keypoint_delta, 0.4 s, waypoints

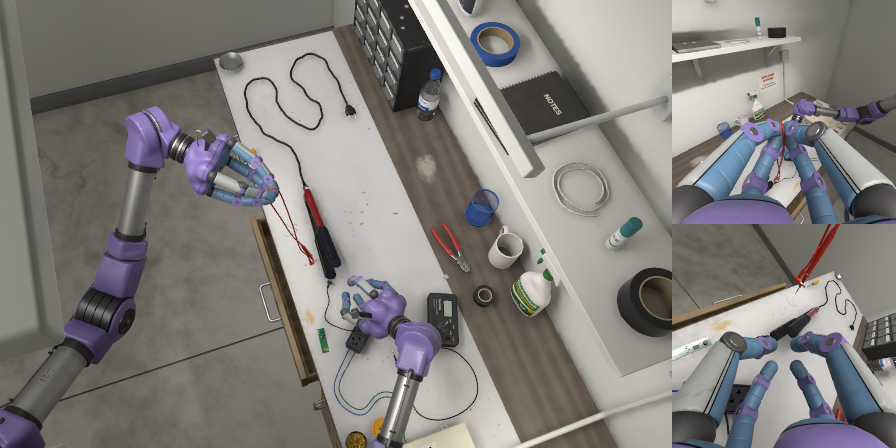R 92 1451 513, -51 54 67, 81 3 59, 33, tips 0 -26 179, 27 0 179, 0 26 179, -27 0 179. L -111 1044 582, 89 25 -37, -12 -67 -73, 0, tips 0 8 179, 9 -2 180, -1 -11 181, -10 -1 180. Camera 2380, 2 90 44, 100 -3 0

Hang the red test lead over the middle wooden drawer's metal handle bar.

R535473465525550467517538476i499500499m500500500r500500500 L422503475505527531499521525t500484490i477501485m501525484r524500484
